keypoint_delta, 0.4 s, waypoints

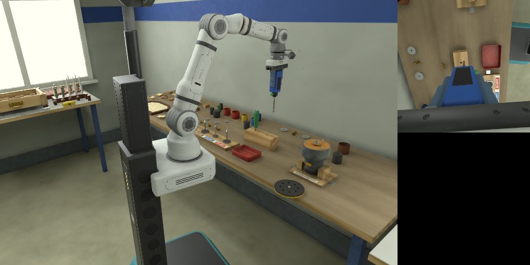R 373 351 1425, 1 100 -1, -79 0 -61, 42. Base. Camera 1484, -1 39 92, 100 4 0

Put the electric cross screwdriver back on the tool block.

R484581546492500496508500508 B500500500
